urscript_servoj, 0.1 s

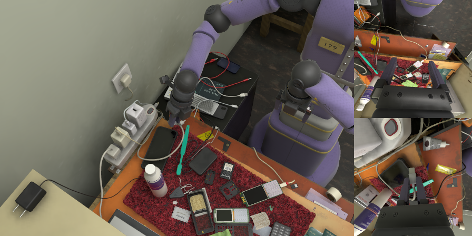R joints 30 54 -29 86 46 -69 -57, 411 -342 57, 34 -11 -93, -89 28 -36, 14. L joints 77 10 -73 113 77 -109 98, 275 -36 194, 0 0 -100, 0 100 0, 68. Torso joints 319. Camera 792 31 1082, -34 -32 -88, -55 83 -9
servoj([0.5203, 0.9490, -0.5128, 1.5018, 0.8076, -1.2064, -0.9878]) # right
rq_move(203) # right
servoj([1.3449, 0.1703, -1.2822, 1.9730, 1.3427, -1.9017, 1.7164]) # left
rq_move(0) # left
set_torso([0.319])

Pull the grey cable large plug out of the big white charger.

servoj([0.5329, 0.9061, -0.5632, 1.4548, 0.7527, -1.1992, -1.0207]) # right
rq_move(255) # right
servoj([1.3448, 0.1693, -1.2825, 1.9727, 1.3428, -1.9017, 1.7171]) # left
